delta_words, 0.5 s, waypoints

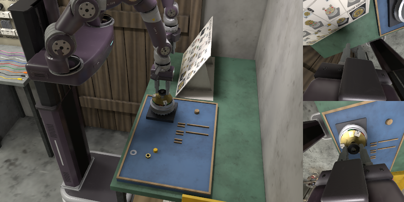R 33 845 1074, 0 100 0, 97 0 -23, 37. L 77 796 1320, -1 100 0, -74 -1 -68, 22. Base. Camera 1849, -1 65 76, 100 2 0

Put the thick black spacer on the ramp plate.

R left 1 down 17 away 1 tipaway 0 close 8 L right 0 B500500500
